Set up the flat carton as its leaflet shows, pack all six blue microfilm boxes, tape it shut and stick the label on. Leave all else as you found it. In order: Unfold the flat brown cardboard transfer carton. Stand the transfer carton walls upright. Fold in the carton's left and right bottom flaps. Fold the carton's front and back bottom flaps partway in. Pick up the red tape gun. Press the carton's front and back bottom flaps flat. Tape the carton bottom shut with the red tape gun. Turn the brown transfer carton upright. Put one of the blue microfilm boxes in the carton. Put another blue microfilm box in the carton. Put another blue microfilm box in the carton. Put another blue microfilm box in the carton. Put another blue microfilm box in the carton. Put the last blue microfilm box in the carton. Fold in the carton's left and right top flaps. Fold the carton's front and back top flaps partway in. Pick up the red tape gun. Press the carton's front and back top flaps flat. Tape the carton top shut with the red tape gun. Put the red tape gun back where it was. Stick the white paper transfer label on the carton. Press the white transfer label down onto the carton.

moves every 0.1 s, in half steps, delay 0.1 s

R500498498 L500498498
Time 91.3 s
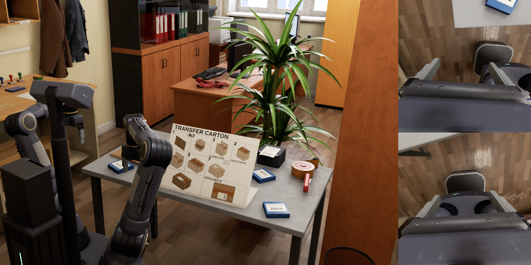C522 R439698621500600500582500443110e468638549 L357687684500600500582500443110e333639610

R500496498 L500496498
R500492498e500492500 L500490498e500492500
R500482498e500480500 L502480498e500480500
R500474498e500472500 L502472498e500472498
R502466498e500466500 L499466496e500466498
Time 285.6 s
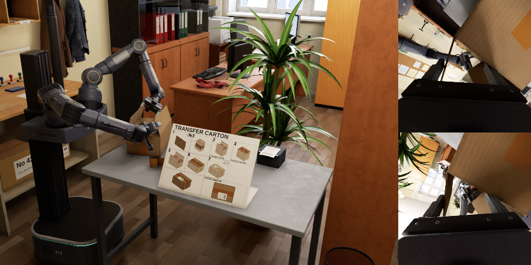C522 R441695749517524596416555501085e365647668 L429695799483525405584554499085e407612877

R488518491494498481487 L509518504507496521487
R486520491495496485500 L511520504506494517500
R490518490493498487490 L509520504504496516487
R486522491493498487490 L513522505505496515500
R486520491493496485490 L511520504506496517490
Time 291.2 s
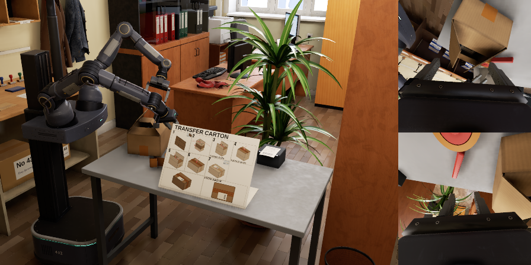C522 R473691739539578549410521538042e381609699 L439675811480570432596528501110e390585865

R525532501491526523500 L504492499512512481500
R525534501489526523500 L504490499512512479500
R523534501489526523500 L503490497512512479500
R523532503489526523500 L503490497512512481500
R521534501490524521500 L502492498511510485500
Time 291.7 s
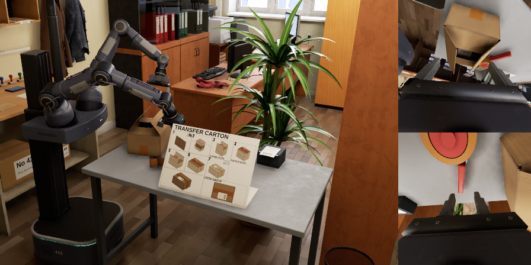C522 R480700739530590533419506558042e391615716 L441672811487580441599510491110e385581862

R515540501493516514500 L502494500508508488500
R506542499495508507500 L502494500506508488500
R500528498
R498508498
L498498498
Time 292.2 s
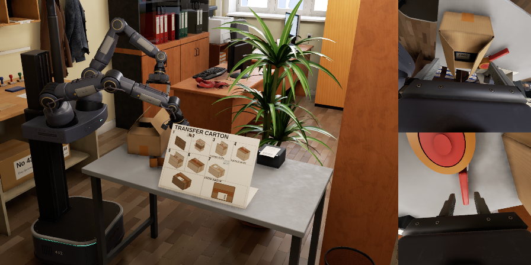C522 R484710739523594524426500568042e398626725 L442671811492585448599499484110e382579861

hold
R498502500
R498516500
R496534501
R496552501502502500500
R498564500
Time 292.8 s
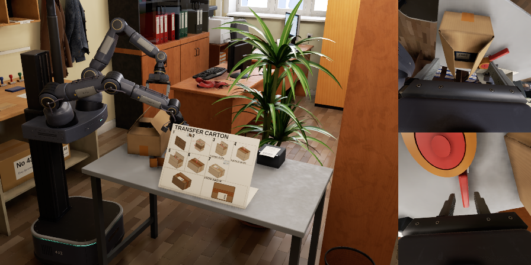C522 R484714740523594524426500568042e398628725 L442671811492585448599500484110e383579861

R498560500502500500500
R498546500
R498534500
R498524498
R498510498
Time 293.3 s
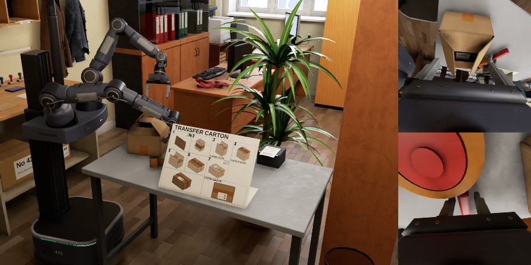C522 R484729740523594525427499568042e400638725 L442671811492585448599500484110e383579861

hold
R498498500500500498460
R496498501500500498460
R496498499500500500460
R498498498
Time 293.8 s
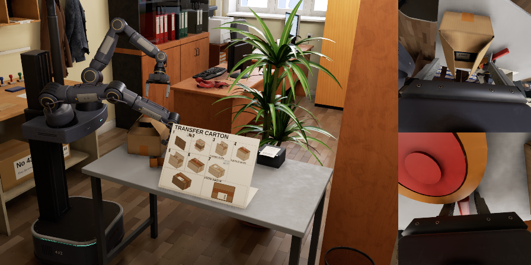C522 R484731740524594525427500568042e400639724 L442671811492585448599500484110e383579861

R498500498500500500468
hold
R498496500
R498484500
R498466500 L497498497
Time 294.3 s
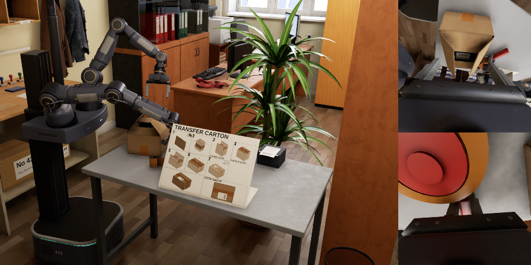C522 R484731740523594525427500568022e400639724 L442671811492585448599500484110e383579861

R499446496500502498500 L495502487
R500434490502504498500 L492506475
R499424476506510490500e479442464 L492510465500502500500
R496422464510516481500e467428446 L493514459
R493428459513518475500e459426444 L492516455
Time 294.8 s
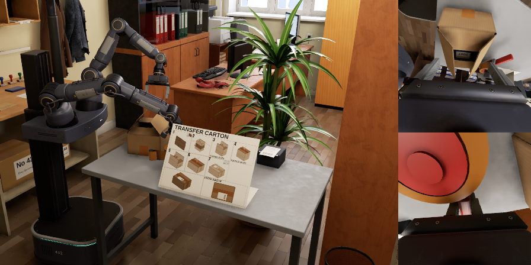C522 R485717738528592527430500571022e397628720 L441672806492585448599500484110e384579860

R488442464512520473500e458442442 L491518459500502500500
R483450469510520473500e455450445 L495520468
R477450470508520473500e453456447 L498520480
R471450474508520472500e448462442 L496512491
R464452477506518470500e445474439
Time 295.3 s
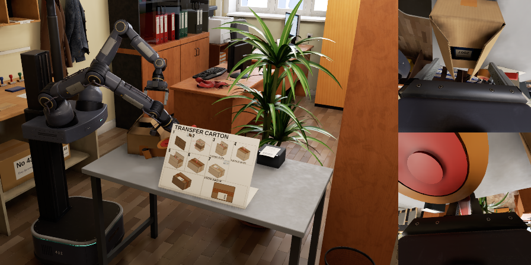C522 R481701728557577529446508584022e384611703 L440678796491585448598500482110e389582857

R454456480503518469500
R445460484503516469500
R435466492503514469500e437522420
R430470499503514469500e441540419
R430472506507512466500e447550428
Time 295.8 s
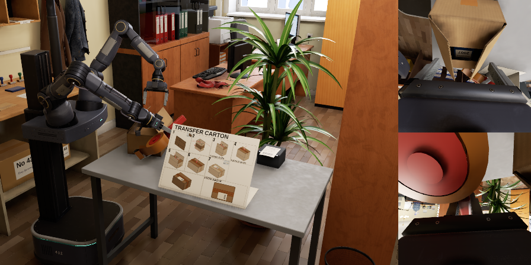C522 R468690724581555522464517592022e367609683 L440679796491585448598500482110e389582856

R435470513509510465500
R442468515513508466500
R447464512515508468500
R455462502517510467500
R462460496518512469500
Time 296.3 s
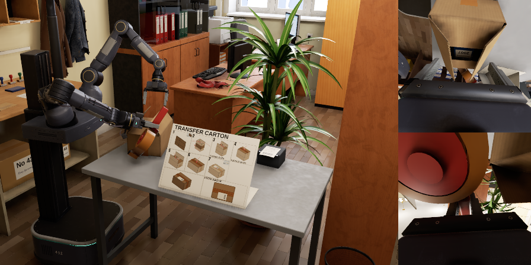C522 R451682726596524516479516596022e354624666 L440679796491585448598500482110e390582856

R467456489518514469500
R469456482518514471500
R468458476517516474500
R467456471516518472500
R466460469514520472500
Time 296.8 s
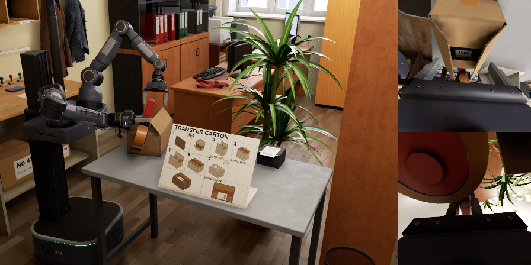C522 R442671722600494505496503600022e346640659 L440679796491585448598500482110e390582856

R466466467515520474500e487552495
R464472469515522474500e491556496
R464484475515522474500e503564503
R470506494512516481500
R483520514508510488500
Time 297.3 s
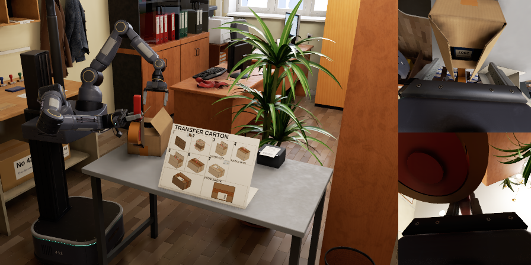C522 R432663713594471482514487598022e343656658 L440679796491585448598500482110e390582856

R491516514
hold
hold
hold
R505498503500498500500 L498512502500498500500
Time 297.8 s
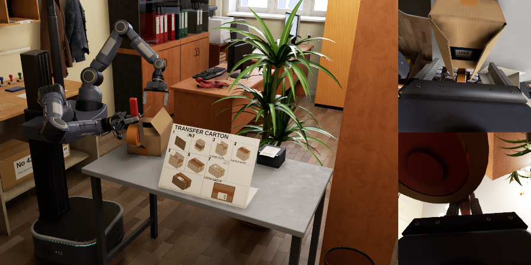C522 R430667715591467477518483597022e345664660 L440679796491585448598500482110e390582856

R509498504500496500500 L497528503500496500500
R507498505 L497540503
R501498506 L498544502500500500484
R499500506 L498538502
R499500506500500498500 L498528500500500500466
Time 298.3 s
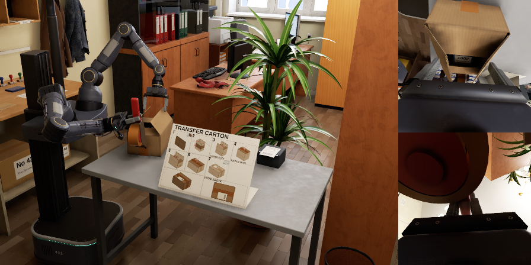C522 R432667716592467479516483597022e346664660 L440688796491585448599500484110e394585856

R500500508 L496524501
R500500508 L498524500500500500490
R500500508 L498528502500500500487
R500500510 L498532502502500500482
R501500512 L497532503
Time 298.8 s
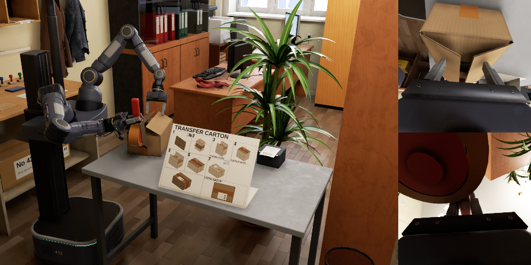C522 R432668718592466479516482597022e348666661 L440694796492585448599500484082e398588856

R500498510 L496532501500500500475
R500496510 L496528501
R501496512 L496526501
R501496512 L496524501
R501496514 L496520501
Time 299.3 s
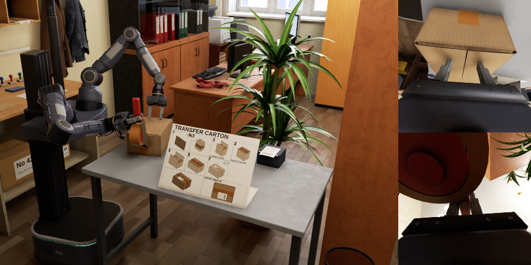C522 R432668721592466479516482597022e351668663 L440700796492585447599500484056e401591856

R501496514
R501496512
R500496510 L496516501502500500500
R500494510
R500488508
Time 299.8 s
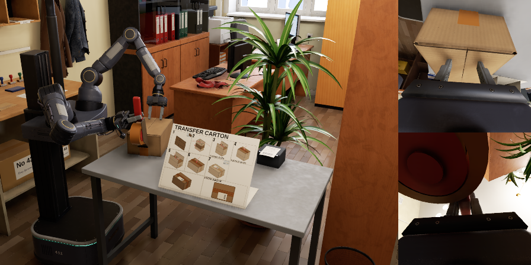C522 R433668723592466479517485597022e353669664 L440700796491585447599500484056e402592856

R499478506
R499468506
R499460506
R499454504
R499454504
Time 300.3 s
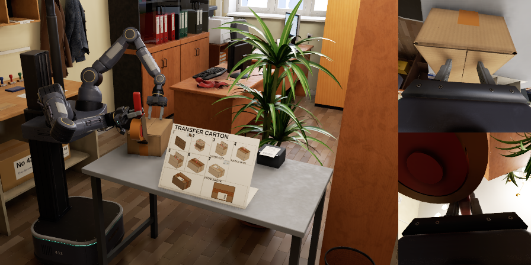C522 R433661723592466479517485597022e354665664 L440700796491585448599500484056e402592856

R499456504
R498456502e503472497
R499464504
R499474506
R501484514498500500500
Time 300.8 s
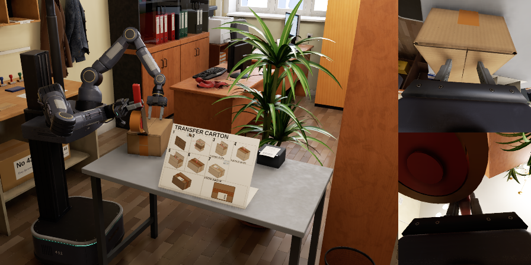C522 R433651724592466479516482597022e355659663 L440700796491585447599500484056e402592856

R501492524496500501500
R502500528494500499500
R504504526494500499500
R505502530492500502500
R506500534490500502500
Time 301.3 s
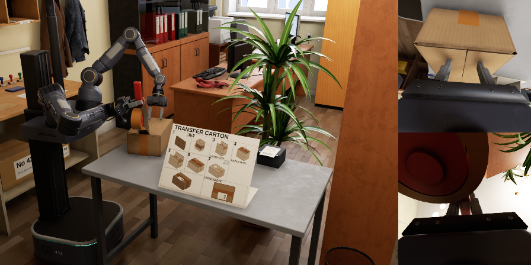C522 R434651730592466480516486598022e360660666 L440700796492585447599500484056e402592856

R506500534490500502500
R504500526490500502500
R502502516
hold
hold
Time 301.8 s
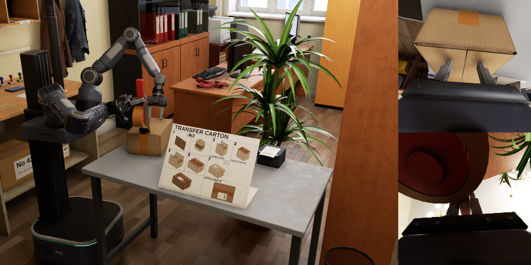C522 R435650736592466482516492598022e367660671 L440700796491585447599500484056e402592856

hold
R500502508494500501500 L496500501502500500504
R502502516490500502500 L498482502
R502500528486500501500 L513462503502498500500e484484504
R503498538482500502500 L532448505502496500500
R505500550479500505500 L558446510500494500500
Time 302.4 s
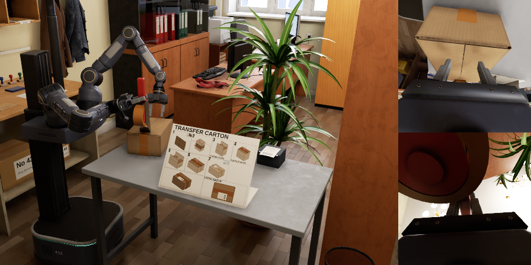C522 R436649741592465484516498599022e370659673 L442695797492585448599500485060e400590856

R507500558477500505500 L574446512500492498500
R508502554480500502500 L570456511500492498500
R506504544484500502500 L559466509502494500500
R504504538484500504500 L553470508502494500500
R505506540484500504500 L555470506500494500500
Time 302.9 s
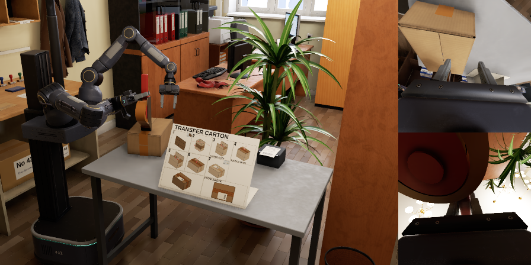C522 R438648754593466490516515597022e380656682 L460683799495586449600500491060e401590854

R507506556479500505500 L568462509500492500500
R511510575472500504500e545484564 L580454511500490500500
R513512583470500505500e547480571 L572452508500488498500
R511516586470500505500 L554456504502490498500
R511520586471500507500 L529462500502492500500
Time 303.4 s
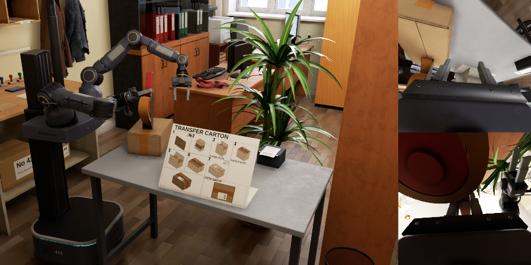C522 R441650772595468498516539591022e391651696 L479672802500586449600500500060e407594850

R513522591471498507500 L513464495500492500500
R510524582475498506500 L505474493
R509522568480500502500 L500480492500496498500
R509520557482500504500 L500484492
R508522562482500504500 L500482490500496500500
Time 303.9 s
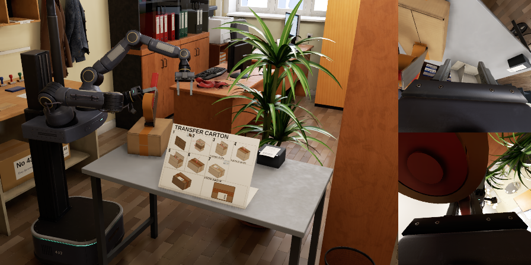C522 R445655794596473506513563577022e399648715 L482665800503586449600500505060e407594848

R509528578478500503500 L499484486500496500500
R513534595474500504500 L496486480500496500500
R513534593477500505500 L486492466502496500500
R511528584482500504500 L472496447506496501500
R508522572488500503500 L455498428511496502500
